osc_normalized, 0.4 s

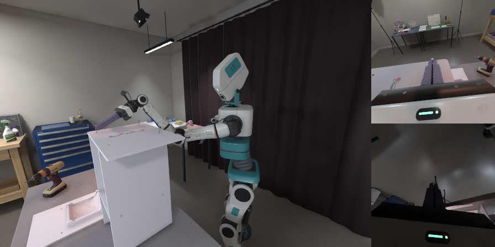R 391 -368 154, 41 29 -87, -43 90 10, 2. L 646 590 536, 45 79 -42, 87 -50 0, 2. Base. Camera -19 1121 703, 36 -91 -22, -93 -36 -3

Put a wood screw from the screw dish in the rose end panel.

[0.000, 0.000, 0.000, 0.000, 0.000, 0.000, 0.99, -0.002, -0.001, -0.055, 0.000, 0.005, 0.004, 1.00, 0.000, 0.000, 0.000]
